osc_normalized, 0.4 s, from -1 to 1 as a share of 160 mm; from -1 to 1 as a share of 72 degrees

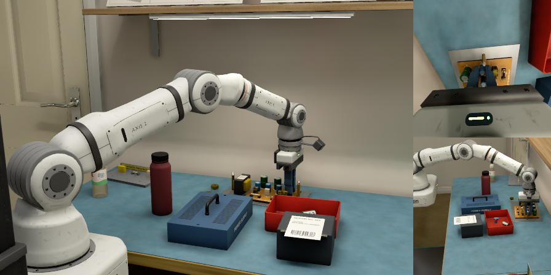R 726 -328 33, 0 -1 -100, -99 10 -1, 15. Base. Camera -681 -627 546, 90 36 -24, 37 -93 -2

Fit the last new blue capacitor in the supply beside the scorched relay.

[0.002, -0.001, -0.065, 0.000, 0.000, 0.000, 0.99, 0.000, 0.000, 0.000]
